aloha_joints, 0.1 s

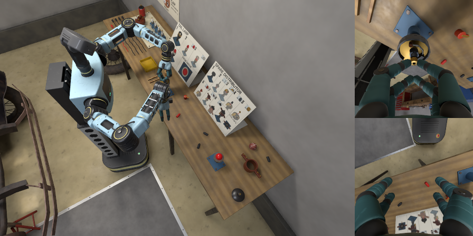R joints 125 53 -114 114 111 -86 -34, 422 -200 221, 0 0 -100, 0 100 0, 84, tips 19 -50 131, 19 50 131, -19 50 131, -19 -50 131. L joints 98 40 -99 90 121 -80 -167, 466 100 165, -23 -36 -90, 84 -54 0, 9, tips 18 13 130, 19 -12 130, -19 -7 128, -19 6 128. Torso joints 726. Base. Camera 382 -799 1219, 10 48 -87, 98 -19 0
[1.709, 0.703, -1.725, 1.572, 2.112, -1.389, -2.910, 0.08, 0.018, 0.013, 0.130, 0.019, -0.012, 0.130, -0.019, -0.007, 0.128, -0.019, 0.006, 0.128, 2.183, 0.920, -1.989, 1.992, 1.931, -1.506, -0.588, 0.75, 0.019, -0.050, 0.131, 0.019, 0.050, 0.131, -0.019, 0.050, 0.131, -0.019, -0.050, 0.131, 0.726, 0.000, 0.000, 0.000]

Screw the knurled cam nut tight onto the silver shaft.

[1.713, 0.709, -1.729, 1.581, 2.106, -1.375, -2.854, 0.07, 0.018, 0.014, 0.130, 0.019, -0.013, 0.130, -0.019, -0.008, 0.128, -0.019, 0.007, 0.128, 2.182, 0.919, -1.989, 1.991, 1.931, -1.506, -0.588, 0.76, 0.019, -0.050, 0.131, 0.019, 0.050, 0.131, -0.019, 0.050, 0.131, -0.019, -0.050, 0.131, 0.726, 0.000, 0.000, 0.000]
